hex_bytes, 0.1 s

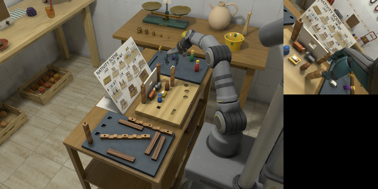R 134 840 1193, 1 100 1, -89 0 46, 36, tips 13 15 105, 18 64 106, 3 64 105. Base. Camera 1052, -3 67 74, 100 5 0

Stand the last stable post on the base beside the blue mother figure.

91E8687EE7FB8338028B6800800800800800800800800800800800800
